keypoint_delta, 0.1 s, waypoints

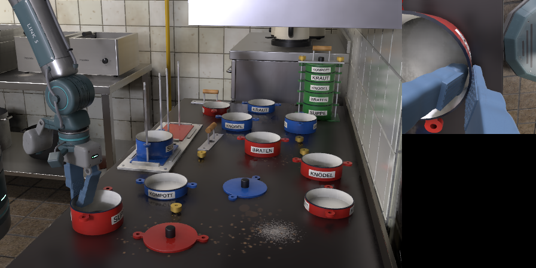R -270 473 939, 0 100 0, -82 0 58, 4. Base. Camera 505, 0 32 95, 100 0 0

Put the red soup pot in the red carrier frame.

R500485500496500502504500498 B500500500
